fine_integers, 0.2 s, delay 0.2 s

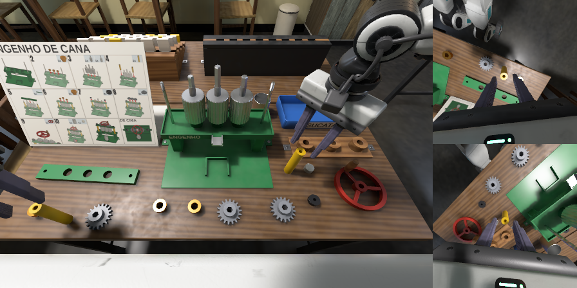R 399 -217 137, 0 0 -100, 76 65 0, 46. L 257 388 138, 0 0 -100, -50 86 0, 46. Base. Head 0 55. Camera 142 0 509, 57 0 -82, 0 -100 0
39889,-21686,13718,-13213,-28454,-16,4578,25700,38781,13772,8193,-30308,-13,4563,0,0,0,4,9606

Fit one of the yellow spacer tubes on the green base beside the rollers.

39969,-21631,13301,-13226,-28464,-23,4578,25709,38787,13785,8191,-30309,-17,4563,-2,-1,-2,8,9605
